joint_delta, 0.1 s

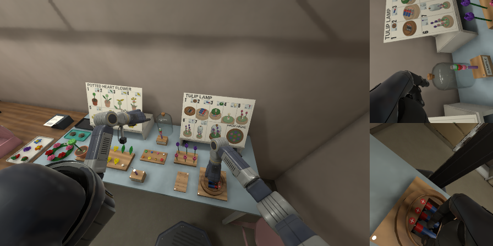R joints 0 42 -55 54 47 -102 -145, 434 -39 850, 24 4 -97, -96 -11 -24, 6, tips 15 31 124, 16 60 125, 7 45 63, -10 43 56, -22 42 51. L joints 78 37 -52 95 51 -67 -77, 521 449 1055, 46 44 -77, -69 72 0, 72, tips 15 12 123, 16 -105 124, 6 -44 75, -10 -40 66, -22 -39 60. Torso joints 708. Base. Camera 111 27 1572, 67 22 -71, 32 -95 0

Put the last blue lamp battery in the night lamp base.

R486516510472519483493501t500500501i499502500m500499507r500498506l501498505 L501500500501500500500499t500500500i500500500m500500500r500500500l501500500 B500500500
